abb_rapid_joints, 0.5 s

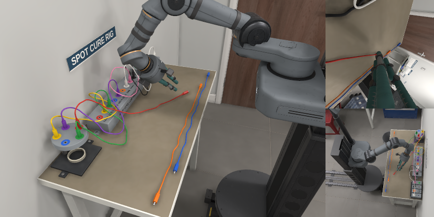R joints 12 -35 60 88 -50 85 -14, 492 -45 63, -37 -59 -72, 54 -77 35, 24. Torso joints 762. Base. Camera 234 837 632, 26 -75 -61, -95 -32 -1
MoveAbsJ [12.2,-34.9,59.6,88.2,-49.7,85.5,-13.7], vmax, fine, tool0;
g_MoveTo 23.8;
Set_torso [762.5];
Set_base [0.0,0.0,0.0];

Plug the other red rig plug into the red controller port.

MoveAbsJ [6.6,-30.4,75.8,81.8,-59.4,95.6,-11.8], vmax, fine, tool0;
Set_base [0.1,0.0,0.0];
